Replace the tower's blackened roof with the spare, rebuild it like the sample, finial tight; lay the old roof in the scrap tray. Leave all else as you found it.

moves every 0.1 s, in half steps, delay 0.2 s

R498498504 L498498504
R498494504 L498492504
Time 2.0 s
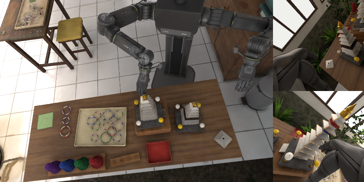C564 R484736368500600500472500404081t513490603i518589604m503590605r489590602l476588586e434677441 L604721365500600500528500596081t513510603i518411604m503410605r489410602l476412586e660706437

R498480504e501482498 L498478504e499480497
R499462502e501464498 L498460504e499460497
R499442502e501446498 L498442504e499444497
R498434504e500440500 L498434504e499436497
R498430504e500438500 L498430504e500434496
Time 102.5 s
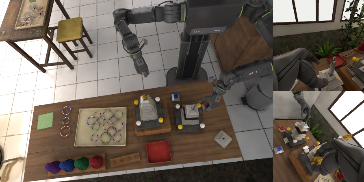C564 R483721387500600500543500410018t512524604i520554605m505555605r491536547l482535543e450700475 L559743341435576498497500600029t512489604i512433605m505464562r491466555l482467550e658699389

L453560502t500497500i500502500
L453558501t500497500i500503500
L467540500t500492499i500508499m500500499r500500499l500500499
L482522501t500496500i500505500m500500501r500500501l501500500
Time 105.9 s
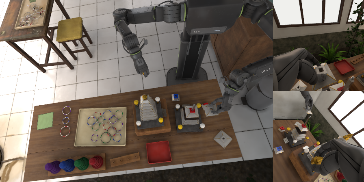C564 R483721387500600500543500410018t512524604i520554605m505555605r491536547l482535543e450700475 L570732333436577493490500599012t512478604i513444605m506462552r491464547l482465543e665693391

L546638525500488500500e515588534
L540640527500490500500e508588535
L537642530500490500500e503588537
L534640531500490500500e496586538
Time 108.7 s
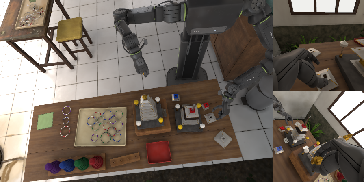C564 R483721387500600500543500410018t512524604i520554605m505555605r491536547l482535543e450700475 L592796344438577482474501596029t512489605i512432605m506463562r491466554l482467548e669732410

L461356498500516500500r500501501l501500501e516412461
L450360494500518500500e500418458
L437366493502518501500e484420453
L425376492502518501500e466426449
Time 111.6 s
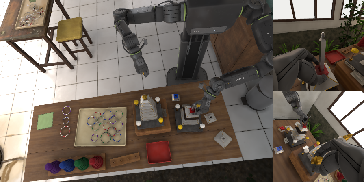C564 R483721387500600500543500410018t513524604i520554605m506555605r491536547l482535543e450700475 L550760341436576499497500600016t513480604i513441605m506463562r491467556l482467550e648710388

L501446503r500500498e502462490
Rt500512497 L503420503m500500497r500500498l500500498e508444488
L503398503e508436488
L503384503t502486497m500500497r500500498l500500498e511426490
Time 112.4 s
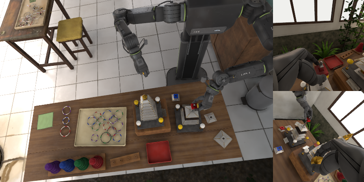C564 R483721387500600500543500410018t513524604i520554605m506555605r491536547l482535543e450700475 L550740341436576498497500600014t513480604i512442605m506463555r492467550l482466545e650697386

L541424473500498500500
L563458463500494500500
L580504464500492500500
L588552472500490500500
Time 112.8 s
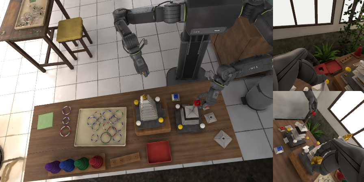C564 R483721387500600500543500410018t513524604i520554605m506555605r491536547l482535543e450700475 L552724339436577498497500600015t513480604i512442605m506462553r492466548l482465543e652687386

L585590486500490500500
L578614498500488500500e549566527
L568626509500488500500e542572528
L561632517498488499500t500487496r500499499e531574528
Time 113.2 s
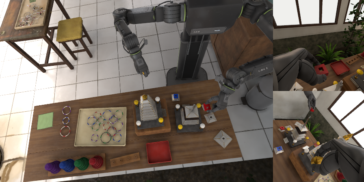C564 R483721387500600500543500410018t513524604i520554605m506555605r491536547l482535543e450700475 L565729333436577495492499600015t513480604i512442605m506462553r492465548l482465543e661690389

L554636521498488499500e526580530
L551636523500488500500e519582531
L547636528500488500500e515588535
L544636529500488500500e509588537
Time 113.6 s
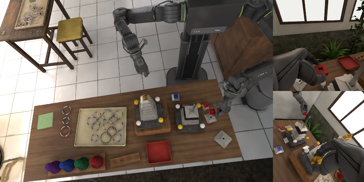C564 R483721387500600500543500410018t513524604i520554605m506555605r491536547l482535543e450699475 L575750334436577491485500599015t512480604i512442605m506462553r492465547l482465543e667702393

L539638531500488500500e502588538
L536638532500488500500e497586540
Rt500512496i499495499 L531636532500490500500e490584541
L528632530500490500500e485580542
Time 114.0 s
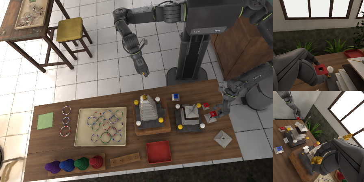C564 R483721387500600500543500410018t513524604i520554605m506555605r491536547l482535543e450700475 L581769337437577487480500598015t512480604i512442605m506462553r492465547l482465543e669716399

L523614526500492500500e481570537
L517590521e480554528
L511558514e485534517
hold
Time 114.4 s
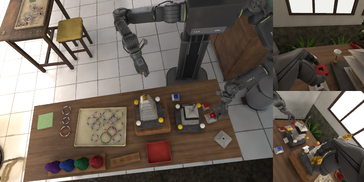C564 R483721387500600500543500410018t513524604i520554605m506555605r491536547l482535543e450700475 L586791342438577484474499597015t512480604i512442605m506462553r492465547l482465543e667729406

L503512503
hold
hold
hold
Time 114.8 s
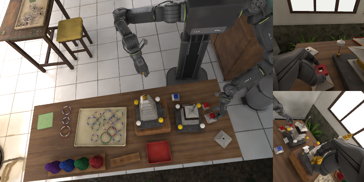C564 R483721387500600500543500410018t513524604i520554605m506555605r491536547l482535543e450700475 L588801344438577483473500596015t512480604i512442605m506462553r492465547l482465543e666733408

L502510501500498500500
L502522501
L501528503501496498500
L502524501t501490498i502510497r500499500
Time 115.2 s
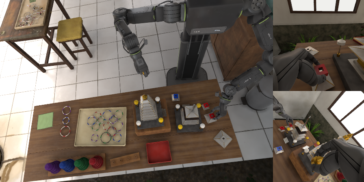C564 R483721387500600500543500410018t513524604i520554605m506555605r491536547l482535543e450700475 L588802343438577483472500596015t512480604i512442605m506462553r492465547l482465543e666734408

L499516502t500497499i500504499r500499500
L502510501t500501500i500499500r500501500
Lt500501500i500499500r500501500
Lt500501500i500498500
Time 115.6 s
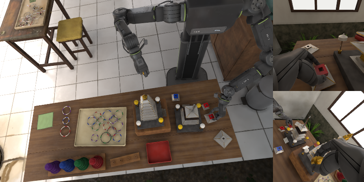C564 R483721387500600500543500410018t513524604i520554605m506555605r491536547l482535543e450700475 L588806343439577482471499596016t512481604i512442605m506462553r492464547l482465543e663736409

Lt500502500i500498500
Lt500506500i500494500m500500501r500500501l500500501
Lt500507500i500493500m500501504r500502502l500501503
Lt501505500m500500505r500501505
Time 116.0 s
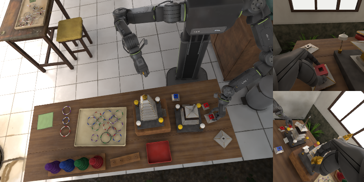C564 R483721387500600500543500410018t513524604i520554605m506555605r491536547l482535543e450700475 L588806343439577482471499596019t512482604i512439605m506462553r492465547l482465543e663737409

Lm500500505l501502503
Lm499500505r500500503l501501503
L511486505r500500502l501501502
L526466510m500501503r500500502
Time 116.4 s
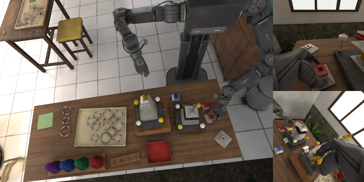C564 R483721387500600500543500410018t513524604i520554605m506555605r491536547l482535543e450700475 L588806343439577482471499596028t512488604i512433605m506463559r492466552l482467547e663737409

L538434513499502502500l500500501e556454502
L543402516499508502500r500500502l500500501e572432498
L533378515499512502500l500500501e571416493
L515364511500514500500l500500501e561408486
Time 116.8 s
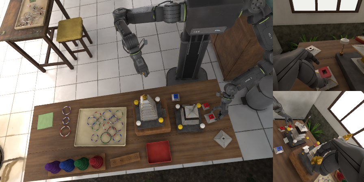C564 R483721387500600500543500410018t513524604i520554605m506555605r491536547l482535543e450699475 L591800344439577482471500596028t513488604i512432605m505464562r492466554l482468549e667734410

L491358505500516500500e540412479
Rm499493497 L469358501500518500500e521414470
L452362495500518500500e502420461
L433368491499518502500e484424453
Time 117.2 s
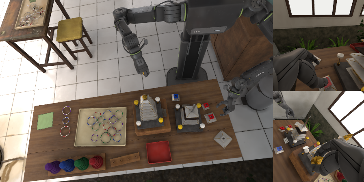C564 R483721387500600500543500410018t513524604i520554605m506555605r491536547l482535543e450699475 L593779346438577486478500598028t513489604i512432605m505464562r492466555l482468550e677720408

L417380488499518502500
L404392484499518502500
L390416485500516500500
L380444482500514500500e411474439
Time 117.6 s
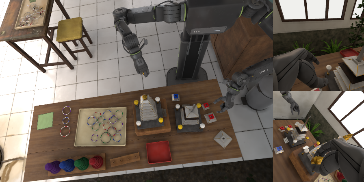C564 R483721387500600500543500410018t513524604i520554605m505555605r491536547l482535543e450699475 L582758344436577492488500599028t513489604i512432605m505464562r492466555l482468550e676708401

L390476485500512500500e412488448
L413500489e425502463
L445512495
L474510499
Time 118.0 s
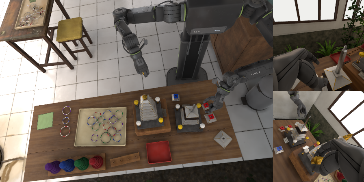C564 R483721387500600500543500410018t513524604i520554605m505555605r491536547l482535543e450699475 L564750342436577497496500600028t513489604i512432605m505464562r492466555l482468550e663703392

hold
hold
hold
hold
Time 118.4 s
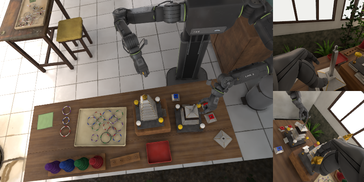C564 R483721387500600500543500410018t513524604i520554605m505555605r491536547l482535543e450699475 L559752341436577498497500600028t513489604i512432605m505464562r492466555l482468550e657704389

L484522501t500497500i501503500
L464544501499502502500
L453560501t500491499i501509499m500500498r500500499l500499499
L453558501t500496500i500504500m499500500r499500500l500499500
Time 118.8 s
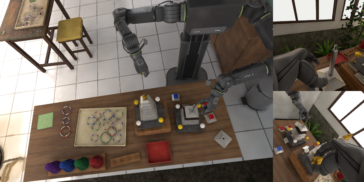C564 R483721387500600500543500410018t513524604i520554605m505555605r491536547l482535543e450700475 L558753341436577498497500600026t513487604i513434605m505464562r492466555l482468550e656705389

L467540500t500493500i500507500
L481522502t500498501i500503501m500500501r500500501l500500501e475512497
Lt500498501i500504500
Lt500497501i500505500
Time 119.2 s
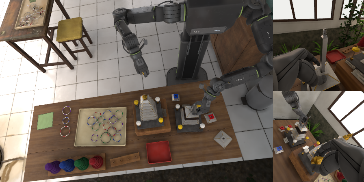C564 R483721387500600500543500410018t513524604i520554605m505555605r491536547l482535543e450700475 L551761341436576498498500600017t513481604i513440605m505464562r491466555l482467550e649712389

Lt500496500
Lt500496499i500505499r500500499
Lt501492497i501509497m500500498r500500498l501500498
Lt501488497i502513496m500500497r500500497
hold
Lt500493498i500508498m500500497r500500498l500500498
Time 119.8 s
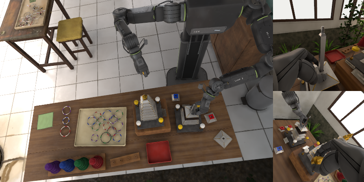C564 R483721387500600500543500410018t513524604i520554605m505555605r491536547l482535543e450699475 L550762341435576498497501600012t513478604i513443605m505464561r492466555l482467549e648712389

Li500508498m500500497r500500498
Rt499511497 Lr500500498l500500498
Lt501491498i501510498m500500497r500500498l501500498
L504488502t501488498i502512497r500500498
L504468502t501487497i502514496m500500498r500500498l500499498
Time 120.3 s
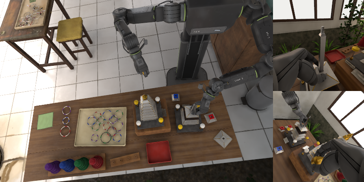C564 R483721387500600500543500410018t513524604i520554605m505555605r491536547l482535543e450699475 L550762341435576498497501600012t513478604i513444605m505464557r492467552l482467547e648712389

L504436502t501489497i501513496m500499498r500499498l500500498
L501404503t501491498i501511497l500500498e509442486
L501378503t502489497i502512497r500499499l500499499e509424484
L503366503t501486496i502513496m500499499r500499499e513410486
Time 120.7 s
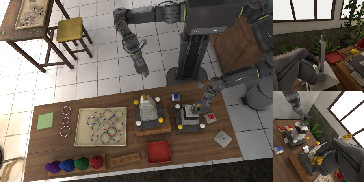C564 R483721387500600500543500410018t512524604i520554605m505555605r491536547l482535543e450699475 L550757341436576498497500600012t512478604i512444605m505463554r492466549l482466544e648710388

Rt502512497 L503362503t502485496i503515495
L503368503t502483495i503517494l500499499
L504380511r499499499
L508398526
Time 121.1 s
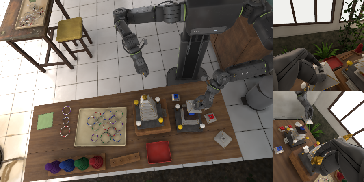C564 R483721387500600500543500410018t512524604i520554605m505555605r491536547l482535543e450700475 L550739341436576498497501600012t512478604i513444605m505462553r492465548l482465543e650697386

L512428550e515460505
L516468576e523476508
L519514592
L520558600
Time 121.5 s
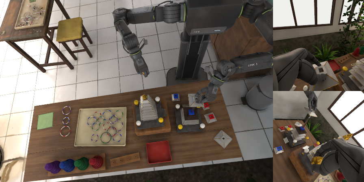C564 R483721387500600500543500410018t512524604i520554605m505555605r491536547l482535543e450700475 L551722344436576498497500600012t512478604i514445605m505462553r491464547l482465542e653688386

L520590595
L519610588
L516620580e511582514
L515624573e505584518
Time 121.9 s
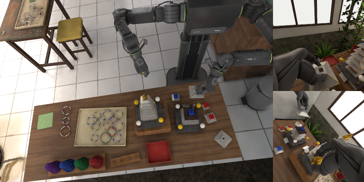C564 R483721387500600500543500410018t512524604i520554605m505555605r491536547l482535543e450700475 L554728358436576497497501600012t512478604i514445605m505462553r491464547l482465542e657691388

L514628566e503586521
L514632561e503592528
L513634559t503483495i501516495e501592531
L512634554e499590535
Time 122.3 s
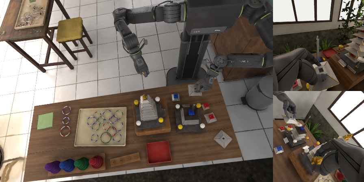C564 R483721387500600500543500410018t512524604i520554605m505555605r491536547l482535543e450699475 L556750371435576498497501600012t512478604i514445605m505462553r491464547l482465542e659705390

L512634552e496588538
L511636547e494584541
L510636544e491580544
L509638542501502498500e487578547
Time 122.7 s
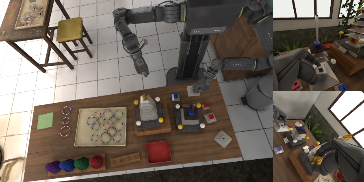C564 R483721387500600500543500410018t512524604i520554605m505555605r491536547l482535543e450700475 L558772379435576498497501600012t513478604i512445605m505462553r491464547l482465542e659720395

L509634537e483572547
L509630533e479568545
L507612523e480556539
L506584516e480540528
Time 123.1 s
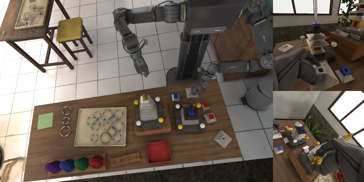C564 R483721387500600500543500410018t512524604i520554605m505555605r491536547l482535543e450699475 L559794385436577499498500600012t513478604i512445605m505462553r491464547l482465542e657733403

L504554506t501491498i501508498e485524517
L503528503t501500500i500501500e491512509
Lt500501500i500499500e496506505
L502502501t500502500i500499500
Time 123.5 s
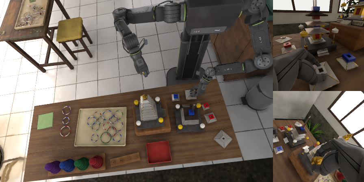C564 R483721387500600500543500410018t512524604i520554605m505555605r491536547l482535543e450699475 L560808387436577499498500600012t513478604i512444605m505462553r491464547l482465542e654740408

Lt500502500i500498500
Lt500502500i500497500
Lt500508500i500491500m500501503r500500502l500501503
Lt500508500i500491500m500502506r500501503l500501502
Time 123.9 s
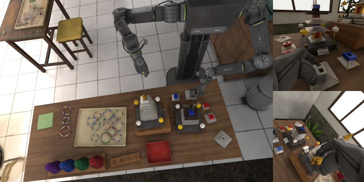C564 R483721387500600500543500410018t512524604i520554605m505555605r491536547l482535543e450699475 L560809387436577499498500600016t513481605i512442606m505462553r491464547l482465542e654741409

Lm500502506r500501506l501502505
Lm500500505l500501502
L504496502m500500504l501502503
L516480503r500500502l501501502
